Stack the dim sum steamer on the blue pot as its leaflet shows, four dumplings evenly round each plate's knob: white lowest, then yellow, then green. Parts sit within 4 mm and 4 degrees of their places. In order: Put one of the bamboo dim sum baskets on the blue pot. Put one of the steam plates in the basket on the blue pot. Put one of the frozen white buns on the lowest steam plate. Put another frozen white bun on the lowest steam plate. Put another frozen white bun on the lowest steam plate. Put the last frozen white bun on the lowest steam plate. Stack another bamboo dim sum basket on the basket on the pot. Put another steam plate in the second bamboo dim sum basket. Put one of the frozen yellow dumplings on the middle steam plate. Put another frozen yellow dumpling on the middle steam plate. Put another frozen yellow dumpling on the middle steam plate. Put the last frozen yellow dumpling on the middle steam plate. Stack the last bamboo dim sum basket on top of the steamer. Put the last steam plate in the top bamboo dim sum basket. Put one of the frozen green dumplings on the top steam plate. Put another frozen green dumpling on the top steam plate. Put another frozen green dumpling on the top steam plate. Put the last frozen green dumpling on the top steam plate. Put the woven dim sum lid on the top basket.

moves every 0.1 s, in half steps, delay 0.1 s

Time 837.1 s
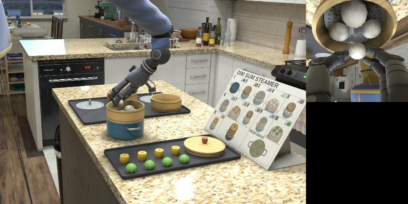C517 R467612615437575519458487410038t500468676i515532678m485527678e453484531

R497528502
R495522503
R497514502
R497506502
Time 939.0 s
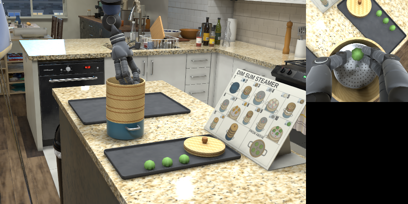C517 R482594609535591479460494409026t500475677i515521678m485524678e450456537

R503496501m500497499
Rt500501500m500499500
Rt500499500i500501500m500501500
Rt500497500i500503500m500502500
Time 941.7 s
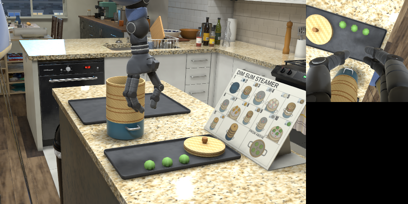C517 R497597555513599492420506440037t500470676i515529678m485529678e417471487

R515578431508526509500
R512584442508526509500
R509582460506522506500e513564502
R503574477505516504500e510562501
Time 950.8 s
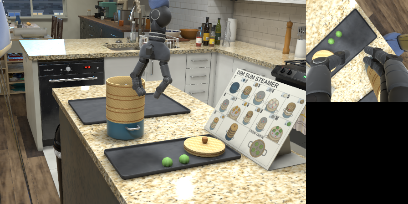C517 R501590564489598484407496536036t500470677i515528678m485528678e437453515

R544562433511500491500e481590444
R540568437511500491500e481586451
R536574439510500489500
R531580450510500489500
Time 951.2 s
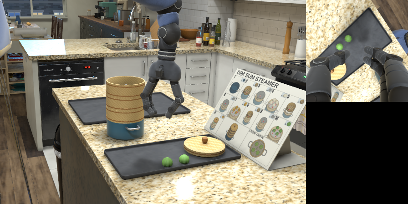C517 R511603550494599492407497536036t500470677i515528678m485528678e433469503

R524582458508500490500
R515580475507500491500e495572484
R507570489506500494500e492578482
R501554497504500495500e494568485
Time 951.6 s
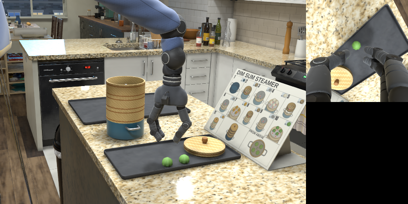C517 R517621540499600498407499536036t500470677i515528678m485528678e431482498

R498534501e499542498
R498514504e503520501
hold
hold
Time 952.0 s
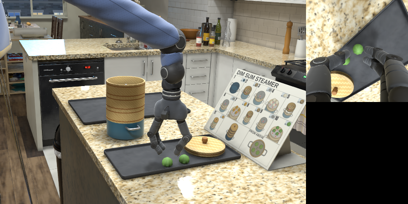C517 R517630539500600500407500536036t500470677i515528678m485528678e430491497

hold
R497514502
R497530502
R497538502
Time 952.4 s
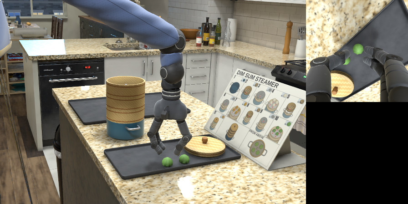C517 R517631540501600500407500536036t500470677i515528678m485528678e430491497

R498534504
R498528504
R497518502
R497508502
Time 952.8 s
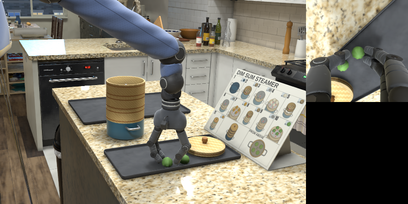C517 R518639540500600500407500536036t500470677i515528678m485528678e432496498

hold
hold
Rt500505500i500496500m500496501
Rt500506500i500495500
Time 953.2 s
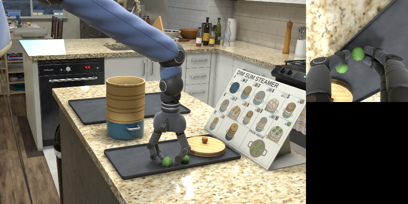C517 R517641540500600500407500536035t500470677i515528678m485528678e432497499

Rt500506500i500495500m500495500
Rt500502499i500499499m500498499
R497496502t500504499i500497499m500497499
Rt500504498
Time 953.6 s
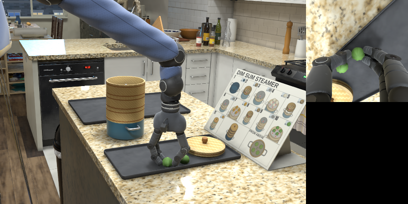C517 R517640540500600500407500536029t500474677i515525678m485526678e432496499

hold
hold
R497472502
R495446503
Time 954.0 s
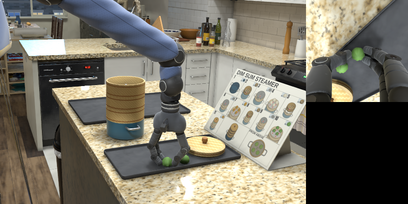C517 R517640540500600500407500536029t500474677i515525678m485526678e432496499

R491418512504502500500
R485404525506500499500e480462482
R478398541509500499500e479456480
R472400556511500498500
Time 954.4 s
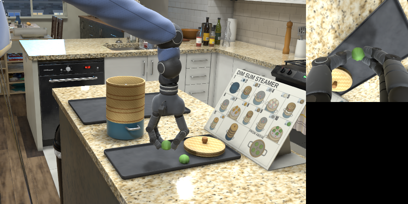C517 R516623543502600503407501536029t500474677i515525678m485526678e428490494

R466408564511500498500
R465414571512500500500
R461420576513500499500
R460424582513498499500
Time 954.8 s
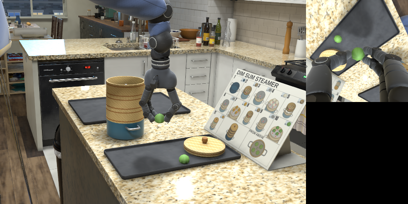C517 R509604557504599511407499537029t500474677i515525678m485526678e422483488

R456428584513498499500e484482489
R456430588513500499500
R456436591513500499500
R454440592515498498500
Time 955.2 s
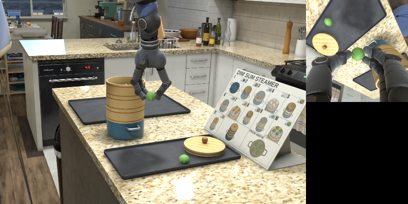C517 R500590574506598520407498536029t500474677i515525678m485526678e418479485

R454444592515498498500e493492495
R453448594513500499500e500490500
R451454598513500499500e505492504
R450462601512498497500
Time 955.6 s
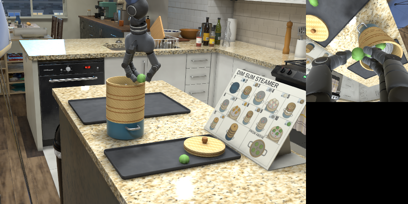C517 R490578594507595529407496536029t500474677i515525678m485526678e417477485

R451474603512498497500
R451492598511500498500
R461524576511500498500
R475548549509500499500e511526507
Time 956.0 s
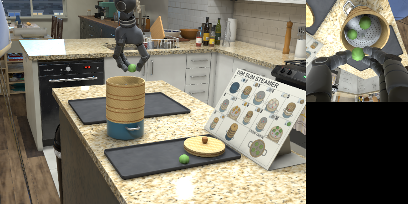C517 R480575614509593536406495535029t500474677i515525678m485526678e421477488

R487552521
R494540506
R496520500
hold
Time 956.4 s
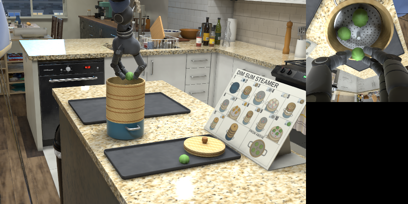C517 R478585618509592539407494535029t500474677i515525678m485526678e423481490

hold
R499510505
R499524505500498500500
R499532505
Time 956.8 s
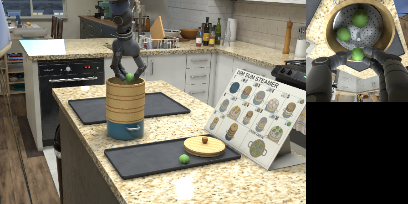C517 R478587618509592539406494535029t500474677i515525678m485526678e423482490

R498528504
R497522502
R496516500
R497508502
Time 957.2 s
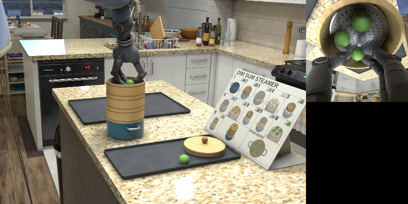C517 R478593619508592539406494534029t500474677i515525678m485526678e425485491

Rt500502499i500498499
Rt500501500i500499500m500499500
Rt500499500i500501500m500501500
Rt500498500i500503500m500502500
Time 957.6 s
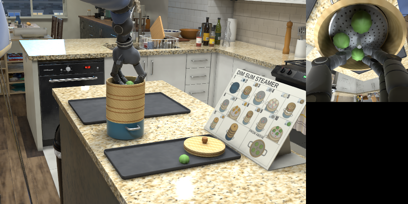C517 R478594619508592539406494534029t500474677i515525678m485526679e425486491

Rt500498500i500503500m500503500
Rt500498500
hold
Ri500501500
hold
Ri500499500
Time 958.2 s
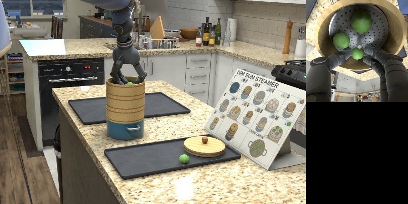C517 R478594619508592539406494534035t500471677i515528678m485529679e425486491

Ri500499500
R497494502m500499500
R496476498
R497452495e487480489
R504428484500496500500e479468484
R517418469498492501500t500498500i500502500m500502500e477466481
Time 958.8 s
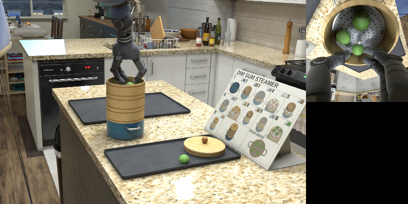C517 R478587617508592539406494534035t500471677i515528678m485528679e423484490

R538438446498488501500e477476484
R556468426497486502500t500498500
R565498413497484502500
R567512412497482502500
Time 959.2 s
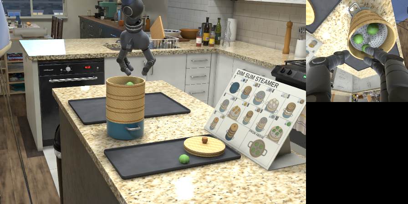C517 R488577605505592539404494526038t500469677i515530678m485530679e419478486

R563524414497482502500e503500501
R561528418496482500500
R561532418496482500500
R559538419496482500500
